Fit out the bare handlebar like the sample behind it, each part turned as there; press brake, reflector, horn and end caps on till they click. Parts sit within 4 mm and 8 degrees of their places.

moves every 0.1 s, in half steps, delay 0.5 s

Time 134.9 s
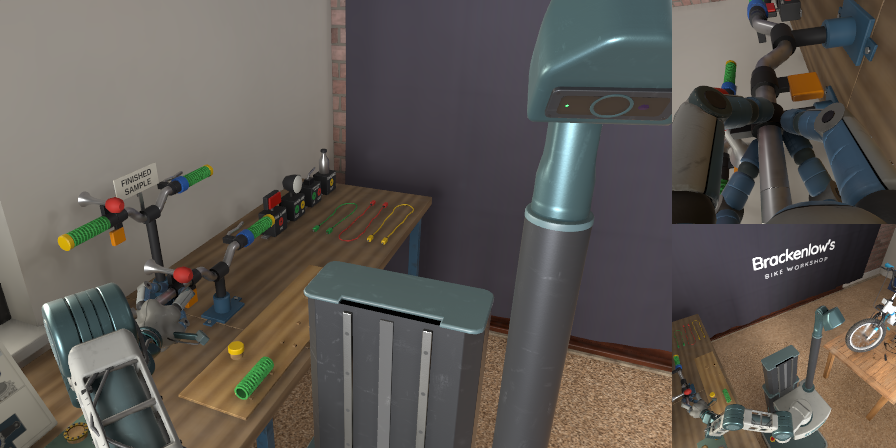C525 R411660496502510599421561495018t500474657i509500658m500511658r467500657e421602390

Rt500503499
hold
hold
R505500508t500504498i489500494m500489494r508500498
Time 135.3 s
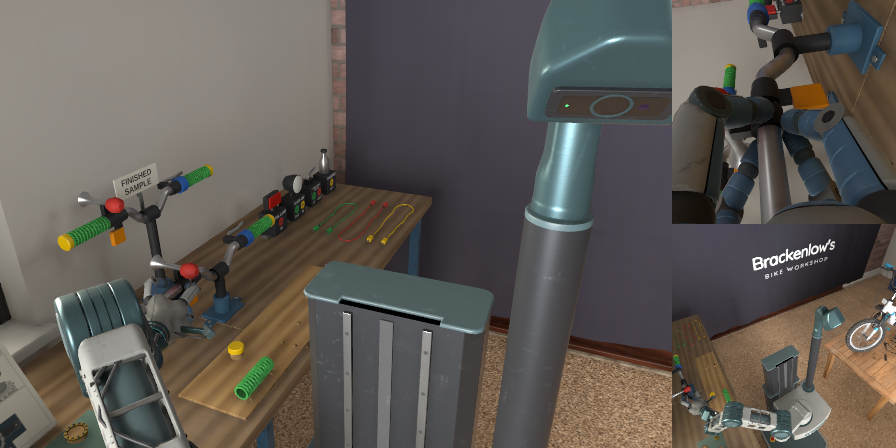C525 R413660501502510599421561496018t500474657i509500658m500511658r467500657e423602394

R505500510t500506498i487500493m500487493r510500497
R510500518m500486493
R513500528
R519500541t500506498i487500493
R524498551
R525498552
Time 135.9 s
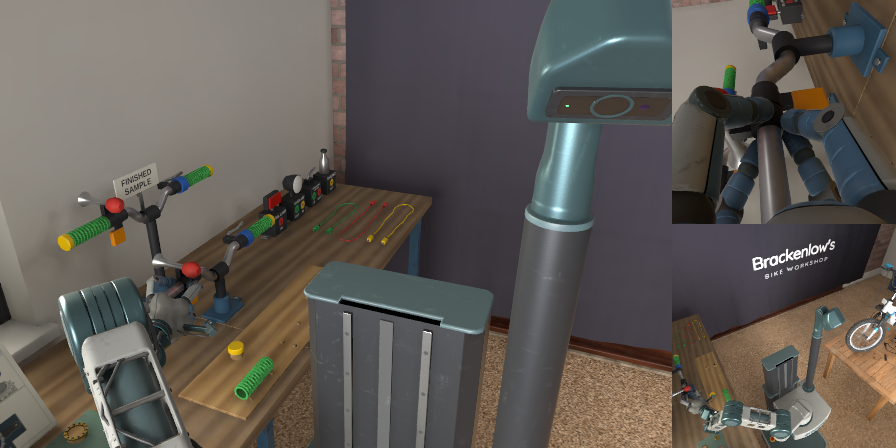C525 R413660502502510599421562495018t500474656i509500658m500511658r468500656e424602395

hold
R522498550
R525498550
hold
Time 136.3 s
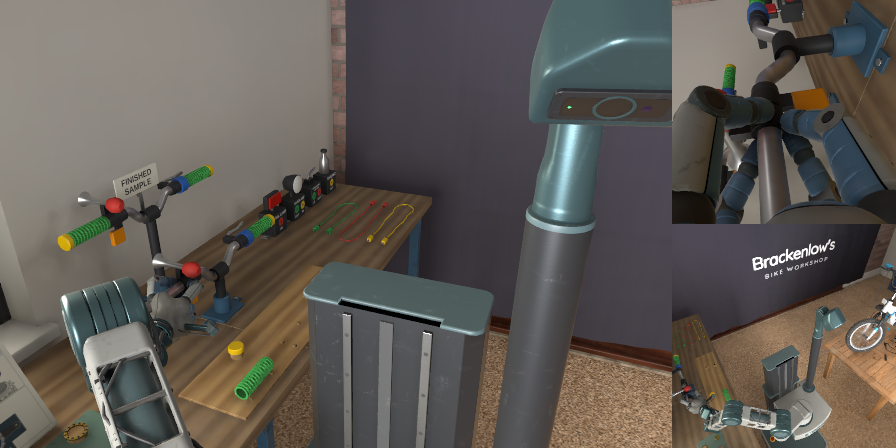C525 R413660503501510600421562494018t500474656i508500657m500511658r467500656e425603396

R524498551
R521498548
R514498530
R507498512
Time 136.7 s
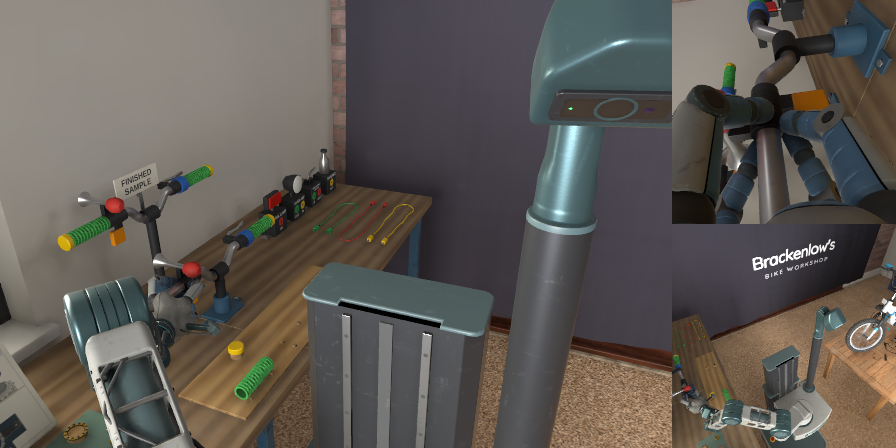C525 R413660503500509600422562494018t500474656i508500657m500511658r467500656e425603396

R503498502
R501498498
R499498494m500486492
R498498492
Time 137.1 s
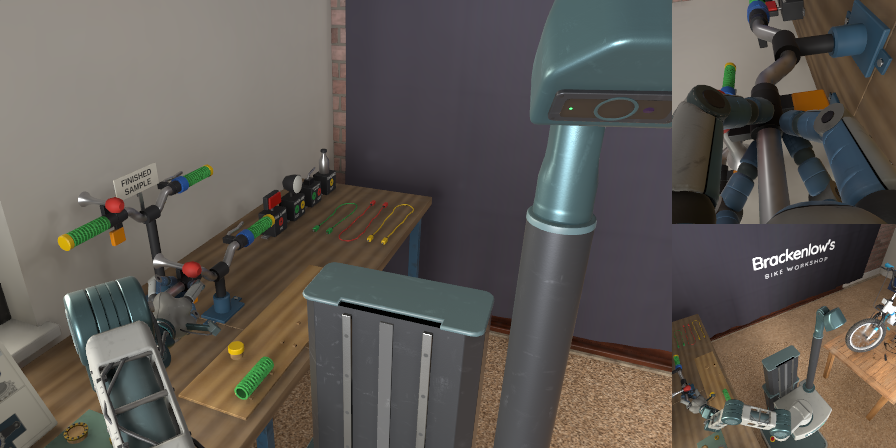C525 R413660503500509600421562494018t500474656i508500657m500511658r467500656e425603396

R497498491r511500496
R495498492
R495498492
hold
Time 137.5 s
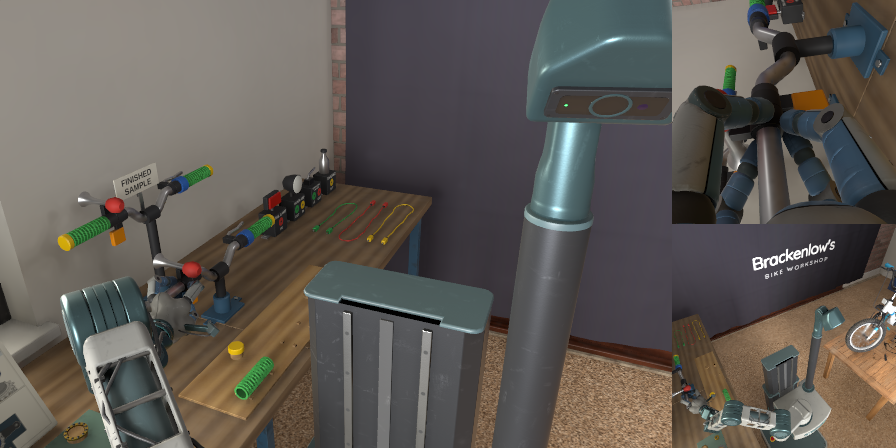C525 R413660502502510600421562496018t500475656i508500658m500512658r467500657e424603395

Rt500504499i490500495m500490495r509500497
Rt500501499i497500498m500497498r503500499
R495500497t500499500i501500500m500501500r499500500
R497500498t500497500i503500500m500503500r496500500
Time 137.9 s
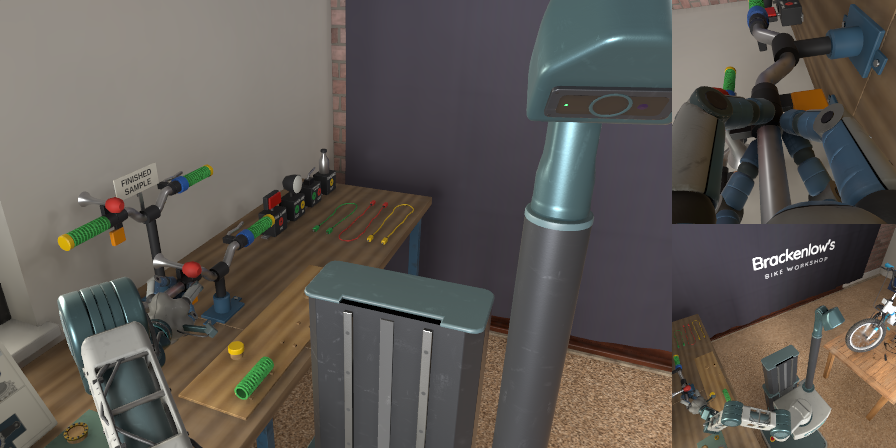C525 R413660502503510599421561496016t500475656i508500658m500511658r466500657e423602394

R498500499t500495500i505500500m500504500r494500500
Rt500483500i525500499m500524499r485500500
Rt500481500i526500499m500524499r490500500
Rt500491501i521500500m500519499r497500500
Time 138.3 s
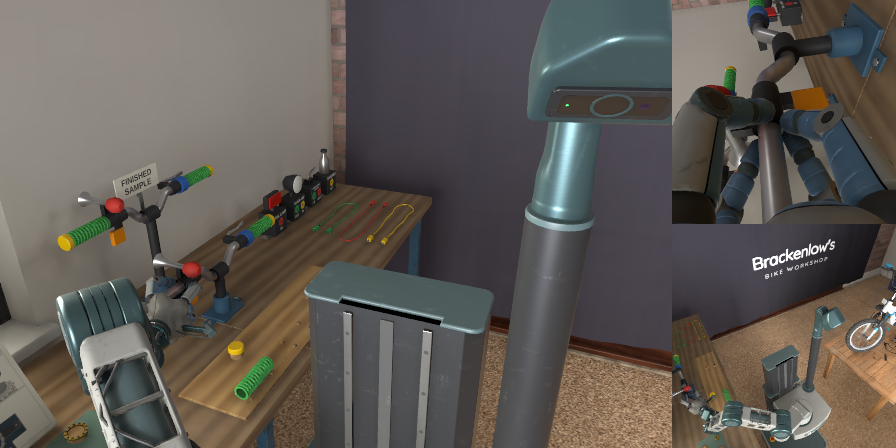C525 R413660501503510599421561496018t500475656i509500658m500512658r466500657e423602394

Rt500503501i510500500r505500500
R502500501r508500500
Rt500504500
R500500500
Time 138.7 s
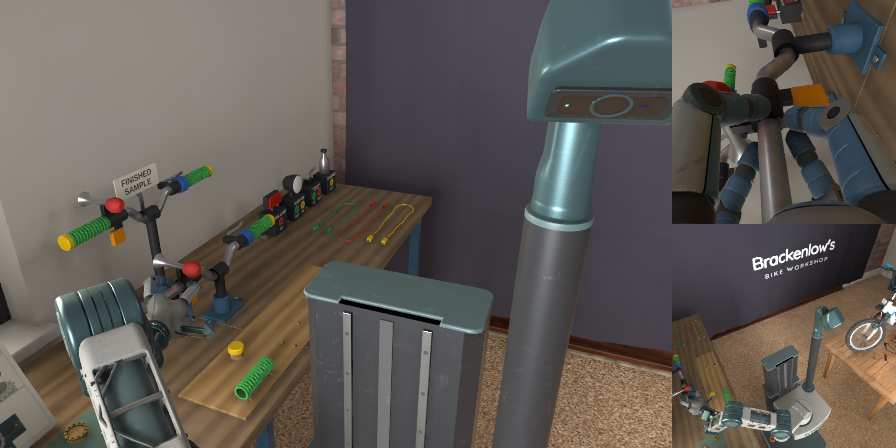C525 R412660501502510599421561495043t500463657i523500658m500525658r456500657e423602393

hold
hold
R496500488
R490500475m500499500r501500500
